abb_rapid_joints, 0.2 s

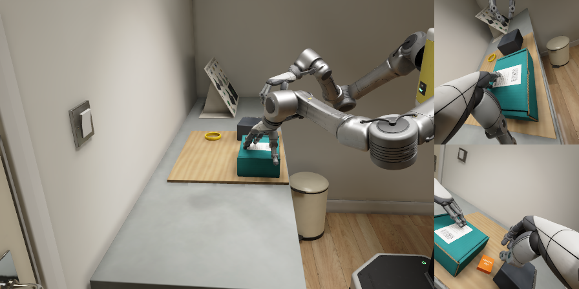R joints 33 35 -26 126 26 -85 47, 645 -160 1035, 22 21 -95, 96 14 25, 14, tips 17 43 134, 26 73 136, 6 73 135, -11 74 131. L joints 56 47 -55 102 71 -62 0, 673 122 937, 0 6 -100, -50 87 6, 104, tips 6 32 123, 31 -150 110, 5 -156 119, -16 -140 120. Torso joints 746. Base. Camera 696 1272 1449, 11 -92 -38, -99 -11 -3
T_ROB_R: MoveAbsJ [33.4,34.8,-25.5,125.7,26.3,-84.6,46.7], vmax, fine, tool0;
T_ROB_R: g_MoveTo 13.6;
T_ROB_R: Set_thumb [17.4,43.3,133.6];
T_ROB_R: Set_index [25.5,73.0,136.0];
T_ROB_R: Set_middle [6.4,73.1,135.5];
T_ROB_R: Set_ring [-11.2,74.2,131.3];
T_ROB_L: MoveAbsJ [56.2,47.1,-54.8,102.1,70.9,-61.7,-0.3], vmax, fine, tool0;
T_ROB_L: g_MoveTo 103.7;
T_ROB_L: Set_thumb [6.2,31.9,122.5];
T_ROB_L: Set_index [31.1,-150.5,110.2];
T_ROB_L: Set_middle [4.6,-156.4,119.2];
T_ROB_L: Set_ring [-15.7,-140.2,120.3];
Set_torso [745.6];
Set_base [0.0,0.0,0.0];

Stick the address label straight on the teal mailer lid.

T_ROB_R: MoveAbsJ [33.4,34.7,-25.7,125.6,26.1,-84.5,46.7], vmax, fine, tool0;
T_ROB_R: g_MoveTo 13.8;
T_ROB_R: Set_thumb [17.4,43.2,133.7];
T_ROB_R: Set_index [25.5,72.5,136.0];
T_ROB_R: Set_middle [6.4,73.3,135.5];
T_ROB_R: Set_ring [-11.2,73.7,131.2];
T_ROB_L: MoveAbsJ [57.2,46.4,-55.9,100.6,71.6,-63.8,-0.1], vmax, fine, tool0;
T_ROB_L: Set_thumb [5.8,32.1,123.3];
T_ROB_L: Set_index [31.3,-150.4,110.1];
T_ROB_L: Set_middle [6.3,-149.6,123.6];
T_ROB_L: Set_ring [-14.5,-137.1,121.4];
Set_base [0.0,0.1,0.0];
